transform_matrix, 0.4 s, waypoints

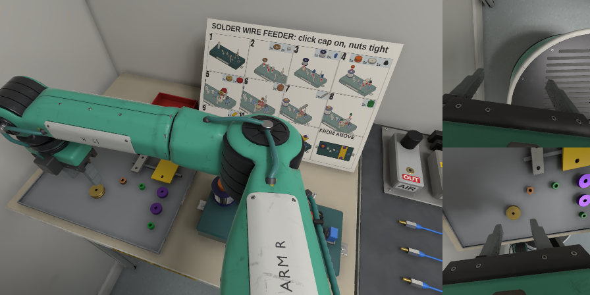R 475 186 950, 0 -1 -100, -10 -99 1, 49. L 185 247 432, 16 -1 -99, -20 -98 -2, 110. Camera 262 -185 1434, 58 16 -80, 22 -97 -3
right matrix: 0.995 -0.100 -0.003 0.475 -0.100 -0.995 -0.007 0.186 -0.002 0.007 -1.000 0.950; gripper: 0.049
left matrix: 0.967 -0.199 0.156 0.185 -0.200 -0.980 -0.011 0.247 0.155 -0.020 -0.988 0.432; gripper: 0.110

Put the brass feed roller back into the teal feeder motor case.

right matrix: 0.995 -0.099 0.003 0.477 -0.099 -0.995 0.003 0.192 0.003 -0.003 -1.000 0.879
left matrix: 0.967 -0.200 0.156 0.185 -0.201 -0.979 -0.009 0.247 0.154 -0.022 -0.988 0.432
